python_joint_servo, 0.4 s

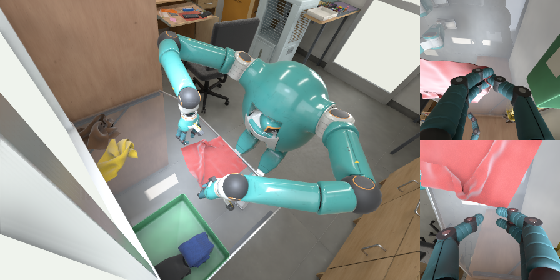R joints 123 69 -85 114 107 -88 71, 444 -165 902, -8 -5 -100, 100 -1 -8, 22, tips 0 -20 146, 12 19 147, -12 19 147. L joints 122 59 -95 92 -58 56 44, 542 46 868, -5 -44 -90, 100 -8 -1, 0, tips 0 3 145, 12 -2 146, -12 -5 147. Torso joints 377. Base. Camera 814 227 1574, -50 -38 -78, -71 69 12
right.servo_j([2.143, 1.208, -1.483, 1.993, 1.865, -1.528, 1.239])
right.gripper.move(0.022)
right.move_thumb(0.000, -0.020, 0.146)
right.move_index(0.012, 0.019, 0.147)
right.move_middle(-0.012, 0.019, 0.147)
left.servo_j([2.133, 1.023, -1.666, 1.611, -1.004, 0.981, 0.775])
left.gripper.move(0.000)
left.move_thumb(0.000, 0.003, 0.145)
left.move_index(0.012, -0.002, 0.146)
left.move_middle(-0.012, -0.005, 0.147)
torso.move(0.377)
base.move(0.000, 0.000, 0.000)

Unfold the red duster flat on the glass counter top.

right.servo_j([2.142, 1.189, -1.501, 1.978, 1.816, -1.465, 1.461])
right.gripper.move(0.021)
right.move_thumb(0.000, -0.020, 0.145)
left.servo_j([2.134, 1.024, -1.666, 1.612, -1.004, 0.981, 0.775])
left.move_thumb(0.000, -0.019, 0.131)
left.move_index(0.012, 0.015, 0.136)
left.move_middle(-0.012, 0.016, 0.137)
